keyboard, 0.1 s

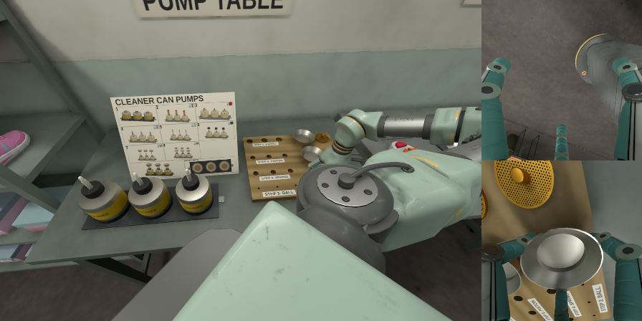R 319 541 403, -1 100 0, -69 0 -72, 70, tips 0 -44 146, 37 21 146, -37 21 146. L -460 379 -195, 0 100 0, 35 0 94, 142, tips 0 82 147, 71 -41 147, -71 -41 147. Base. Head -50 48. Camera 568, 0 74 67, 100 0 0

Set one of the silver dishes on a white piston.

R> r4 x15 thumb 0 -1 0
